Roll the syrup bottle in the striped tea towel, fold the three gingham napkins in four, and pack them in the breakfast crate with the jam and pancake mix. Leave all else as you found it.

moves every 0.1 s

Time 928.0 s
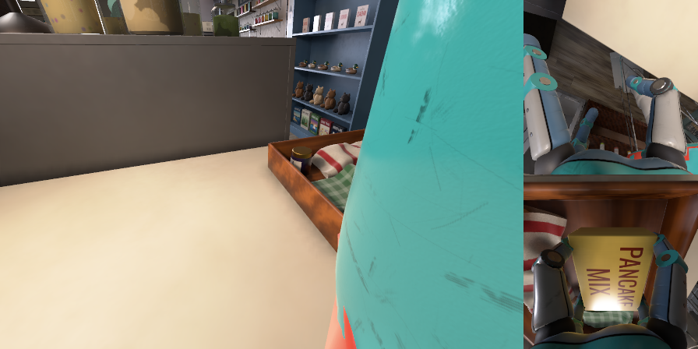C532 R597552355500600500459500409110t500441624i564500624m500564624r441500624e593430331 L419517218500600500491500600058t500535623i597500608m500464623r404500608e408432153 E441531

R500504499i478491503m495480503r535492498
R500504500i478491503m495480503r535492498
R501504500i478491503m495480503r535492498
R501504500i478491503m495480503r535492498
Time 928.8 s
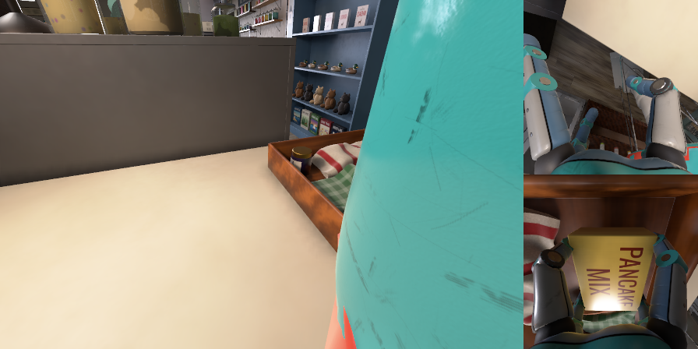C532 R597557355500600500459500409110t500441624i564500624m500564624r441500624e593434335 L419517218500600500491500600058t500535623i597500608m500464623r404500608e408432153 E441531

R500504500t499520501i479491503m495481503r535491498
R500504500t499520501i479491503m495481503r535491498
R500504500i479491503m495481503r535491498
R500504499i479491503m495481503r535491498
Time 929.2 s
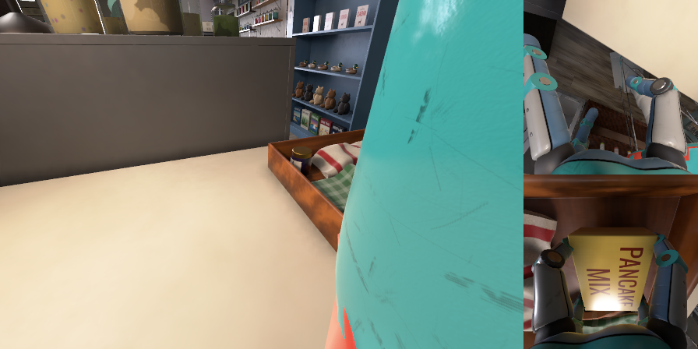C532 R597560355500600500459500409110t500441625i564500624m500564624r441500624e593436336 L419517218500600500491500600058t500535623i597500608m500464623r404500608e408432153 E441531

R500504499t499520501i479490503m495481503r535491498
R501504500t499520501i479490503m495481503r535491498
R501504500t499520501i479490503m495481503r535491498
R500504500t499520501i479490503m495481503r535491498
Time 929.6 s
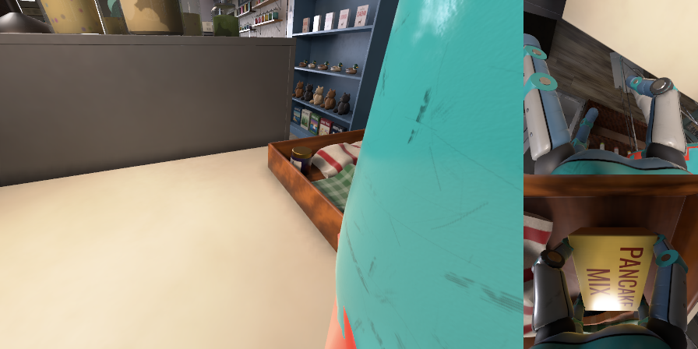C532 R597562355500600500459500409110t500441625i564500624m500564624r441500624e593438338 L419517218500600500491500600058t500535623i597500608m500464623r404500608e408432153 E441531

R500503500t499520501i479490503m495481503r535491498
R501502499t499520501i479490503m495481503r535491498
R501501499t499520501i479490503m495481503r535491498
R500501500t499520501i479490503m495481503r535491498
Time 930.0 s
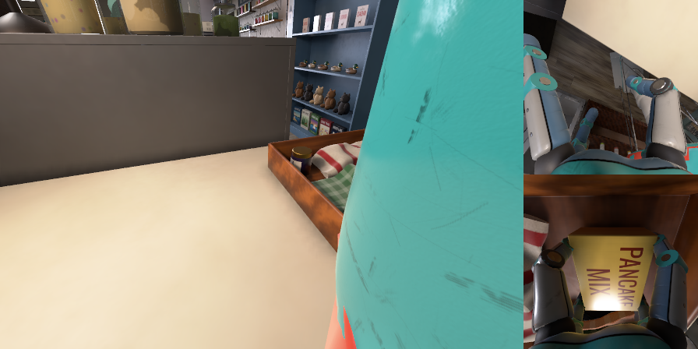C532 R597564355500600500459500409110t500441625i564500624m500564624r441500624e593440338 L419517218500600500491500600058t500535623i597500608m500464623r404500608e408432153 E441531

R500502500t499520501i479490503m495481503r535491498
R500502500t499520501i479490503m495481503r535491498
R500501500t499520501i479490503m495481503r535491498
R500498500t499521500i479490503m495481503r535491497
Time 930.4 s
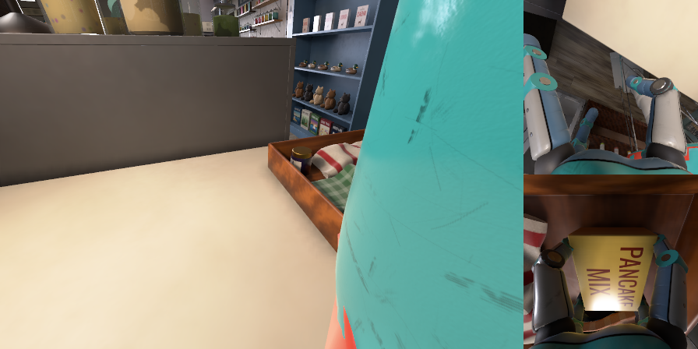C532 R597565355500600500459500409110t500441625i564500624m500564624r441500624e593441339 L419517218500600500491500600058t500535623i597500608m500464623r404500608e408432153 E441531

Rt499521500i479490503m495481503r535491497
Rt499520501i479490503m495481503r535492498
Rt499518501i479490503m495481503r535492497
Rt499518501i479490503m495481503r535492498
Rt499519501i479490503m495481503r535492498
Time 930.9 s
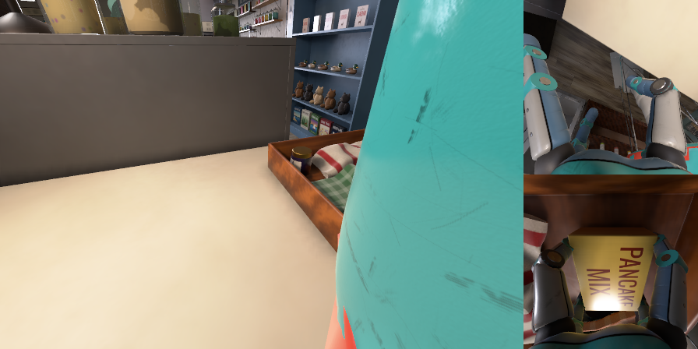C532 R597565355500600500459500409110t500441624i564500624m500564624r441500624e593440339 L419517218500600500491500600058t500535623i597500608m500464623r404500608e408432153 E441531

Rt499519501i479490503m495481503r535492498
R501499500t499519501i479490503m495481503r535492498
Rt499519501i479490503m495481503r535492498
Rt499519501i479490503m495481503r535492498
Rt499519501i479490503m495481503r535492498
Rt499519501i479490503m495481503r535492498
Rt499519501i479490503m495481503r535492498
Rt499519501i479490503m494481503r535492498
R501500499t499519501i479490503m494481503r535492498
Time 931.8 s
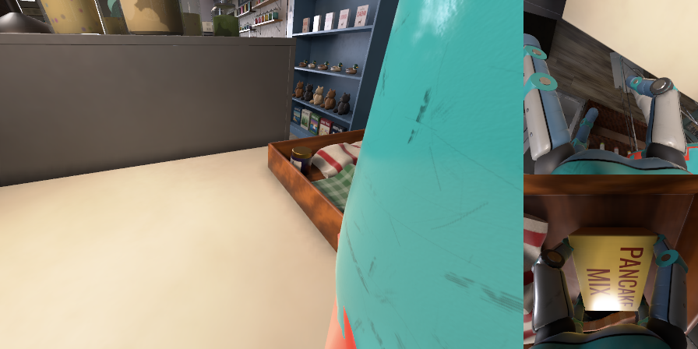C532 R597565355500600500459500409110t500441625i564500624m500564624r441500624e593440339 L419517218500600500491500600058t500535623i597500608m500464623r404500608e408432153 E441531

Rt499519501i479490503m494481503r535492498
Rt499519501i479490503m494481503r535492498
R501500500t499519501i479490503m494481503r534492498
Rt499519501i479490503m494481503r535492498
Rt499519501i479490503m494481503r535492498
Rt499515501i484497503m497486503r527497500
Rt500505500i495497501m499495501r509498501
Rt500499500i501500500m500501500r499500500
Rt500498500i502500500m500502500r498500500
R501500500t500498501i503500501m500503501r498500501
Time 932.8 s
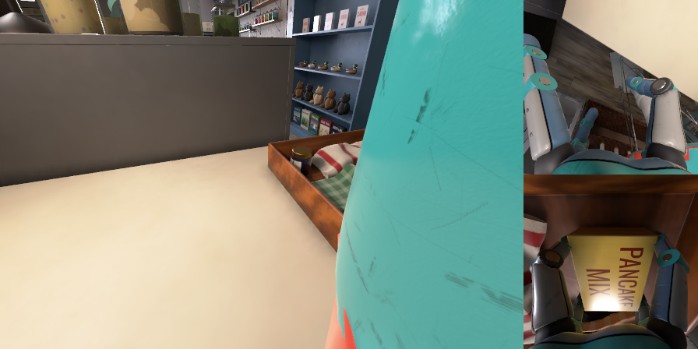C532 R597565355500600500459500409116t500438624i567500624m500567624r438500624e593441339 L419517218500600500491500600058t500535623i597500608m500464623r404500608e408432153 E441531

Rt500497501i502500501r497500501
Rt500490500i503500500m500503500r490500500
Rt500489499i502500500m500502500r489500499
Rt500490497i503500499m500503499r489500498
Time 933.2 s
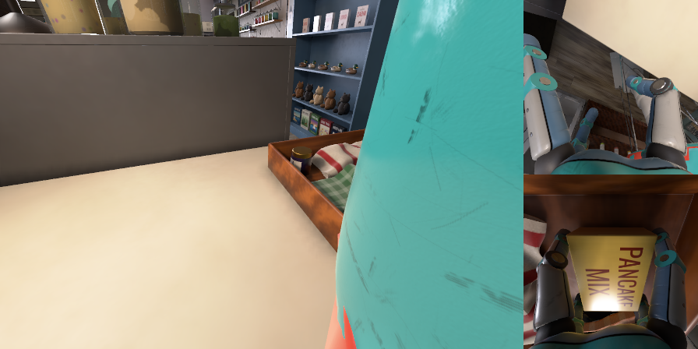C532 R597565355500600500459500409126t500428624i572500624m500572624r429500624e593441339 L419517218500600500491500600058t500535623i597500608m500464623r404500608e408432153 E441531

Rr497500499
Rt500499498r502500500
Rt500502501
Rt500503501
Rt500503501
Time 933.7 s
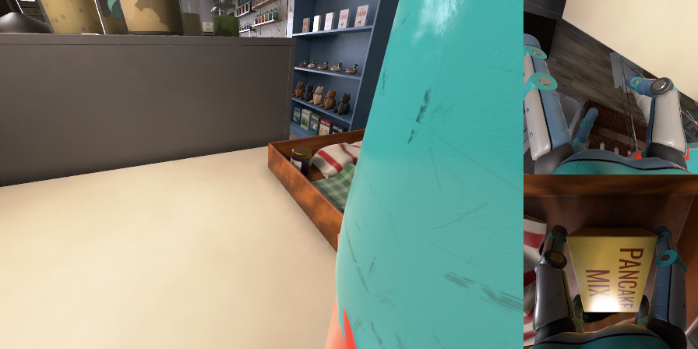C532 R597565355500600500459500409126t500428623i573500623m500573623r427500623e593441339 L419517218500600500491500600058t500535623i597500608m500464623r404500608e408432153 E441531

hold
Ri499500500m500499500
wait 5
Ri500500501
hold
hold
R500495500i498500501
R500490500
R500486500i498500500
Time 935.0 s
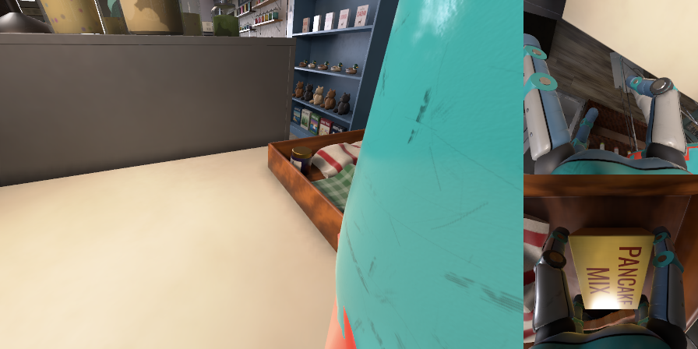C532 R597564355500600500458500409126t500428623i573500624m500573623r427500623e593439338 L419517218500600500491500600058t500535623i597500608m500464623r404500608e408432153 E441531

R499484499
R500482499i500500499
R500479500
R500474499
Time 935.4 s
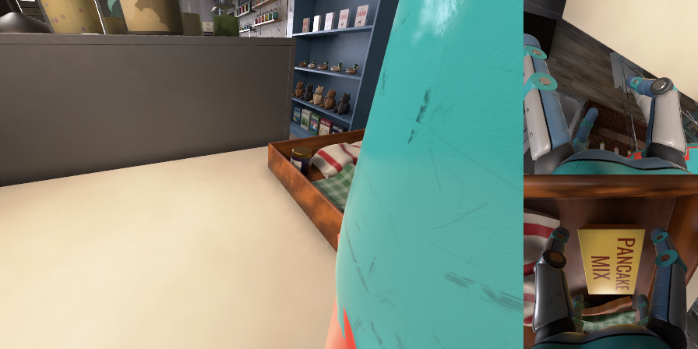C532 R597556355500600500459500409126t500428623i572500623m500573623r427500623e592433334 L419517218500600500491500600058t500535623i597500608m500464623r404500608e408432153 E441531

R500470499i501500500
R500468499
R501467499
R502470494
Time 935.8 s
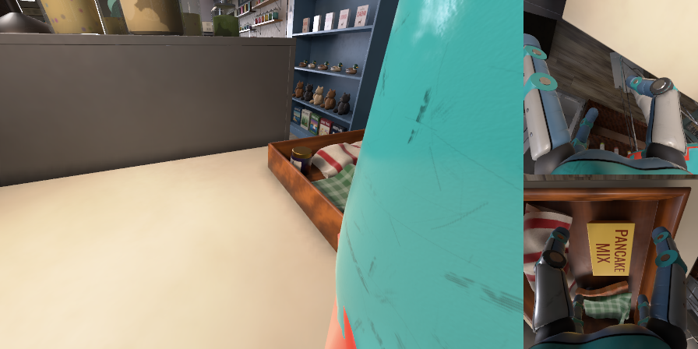C532 R597543354500600500459500409126t500428623i573500623m500573623r427500623e592423325 L419517218500600500491500600058t500535623i597500608m500464623r404500608e408432153 E441531

R503474489
R504479484
R505482480e487483489
R505487481e473485504
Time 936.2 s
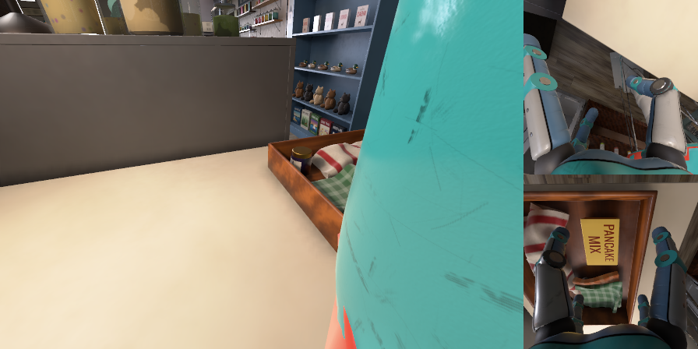C532 R599534348500600500459500409126t500428623i573500623m500573623r427500623e589415317 L419517218500600500491500600058t500535623i597500608m500464623r404500608e408432154 E441531

R505492484e468490514
R504495486e468495517
R505495485e468499519
R506495482e469502520
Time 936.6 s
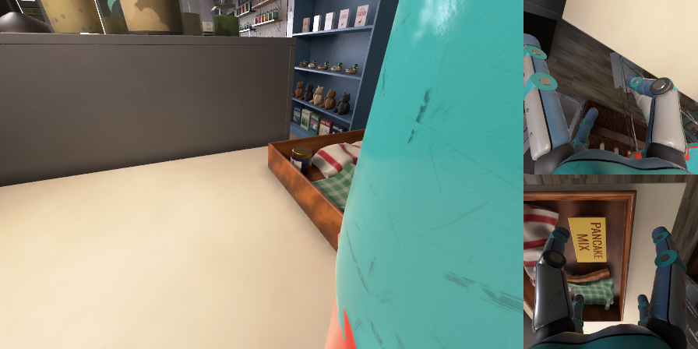C532 R601531341500600500458500409126t500428623i573500623m500573623r427500623e575412323 L419517218500600500491500600058t500535623i597500608m500464623r404500608e408432153 E441531

R506495481e472505519
R506495478e480505515
R508494472e491503507
R510494465e503499498
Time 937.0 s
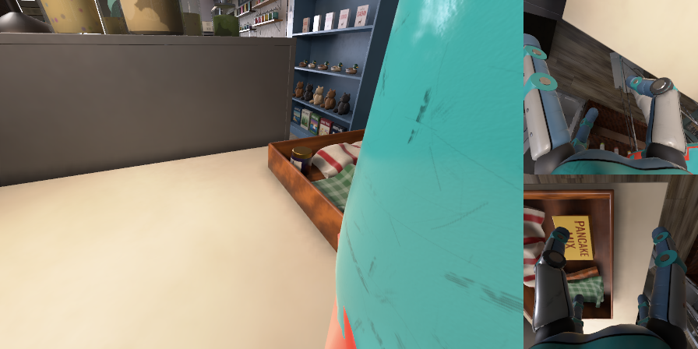C532 R604529331500600500458500409126t500428623i573500623m500573623r427500623e567413329 L419517218500600500491500600058t500535623i597500608m500464623r404500608e408432153 E441531

R511496461e511497492
R511497459e513500495
R511498456e511507505
R509498466e508510510
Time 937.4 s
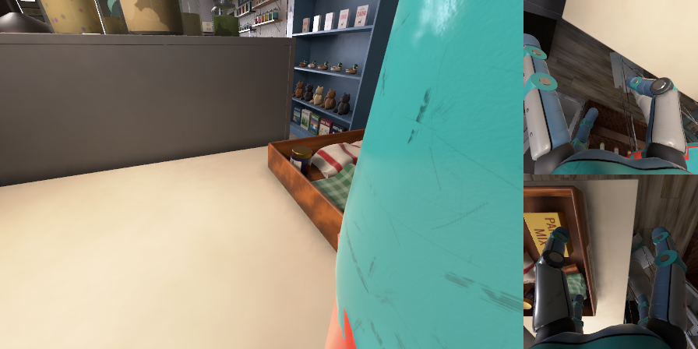C532 R608528314500600500458500409126t500428623i573500623m500573623r427500623e571414328 L419517218500600500491500600058t500535623i597500608m500464623r404500608e408432153 E441531

R505498483e504506507
Re501502502
hold
hold
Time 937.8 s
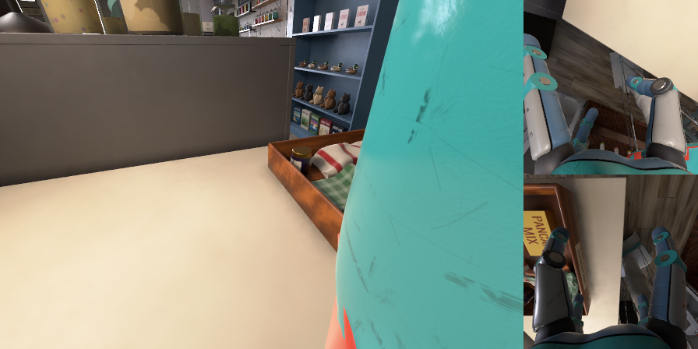C532 R610528309500600500458500409126t500428623i573500623m500573623r427500623e572415330 L419517218500600500491500600058t500535623i597500608m500464623r404500608e408432153 E441531

hold
hold
hold
hold
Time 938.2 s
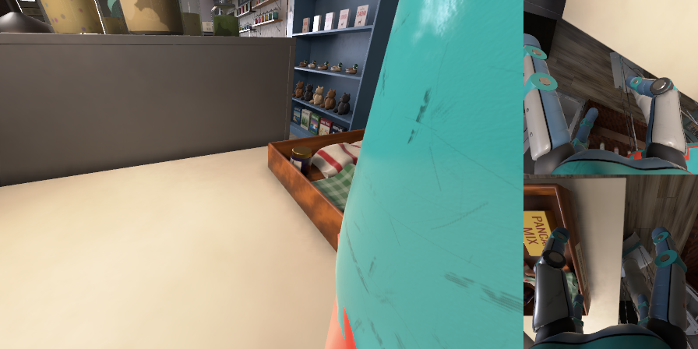C532 R610528309500600500458500409126t500428623i573500623m500573623r427500623e572415330 L419517218500600500491500600058t500535623i597500608m500464623r404500608e408432153 E441531

hold
hold
hold
hold
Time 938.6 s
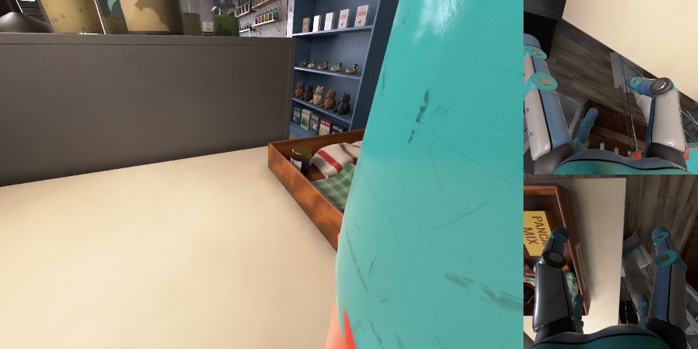C532 R610528309500600500458500409126t500428623i573500623m500573623r427500623e572415330 L419517218500600500491500600058t500535623i597500608m500464623r404500608e408432153 E441531

done
